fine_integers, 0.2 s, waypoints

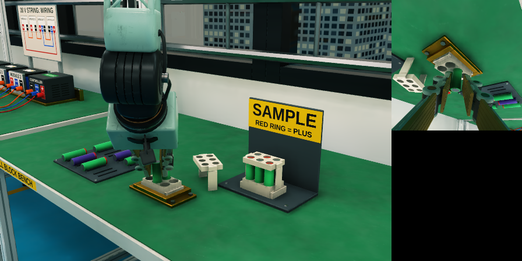R 356 -642 880, 50 -50 -71, 71 71 0, 26. Camera -346 -86 1231, 69 -67 -29, -70 -71 -2
35562,-64242,87994,9163,22123,-3762,2588

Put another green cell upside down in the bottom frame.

34971,-63541,89151,9338,22102,-3936,2592
